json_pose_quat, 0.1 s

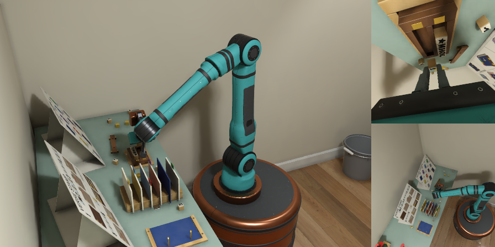R 571 -78 77, -6 -74 -67, 100 -8 0, 19. Camera 983 1247 960, -38 -78 -50, -90 44 -1
{"arm": {"position": [0.571, -0.078, 0.077], "rotation": [0.276, 0.671, 0.620, -0.298], "gripper": 0.019}}

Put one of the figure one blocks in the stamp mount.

{"arm": {"position": [0.570, -0.078, 0.066], "rotation": [0.275, 0.670, 0.622, -0.296], "gripper": 0.000}}
